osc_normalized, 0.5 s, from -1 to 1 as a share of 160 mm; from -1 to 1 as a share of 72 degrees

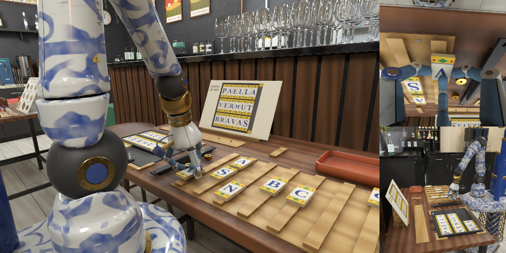R 358 80 11, 24 2 -97, 44 89 13, 22, tips 0 -31 133, 21 14 132, 0 0 128. Base. Camera -63 -344 291, 68 69 -25, 70 -71 -4

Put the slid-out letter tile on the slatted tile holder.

[0.003, -0.002, -0.023, 0.000, 0.000, 0.000, 0.71, 0.000, -0.033, 0.011, 0.026, 0.043, 0.023, 0.000, 0.000, 0.000, 0.000, 0.000, 0.000]
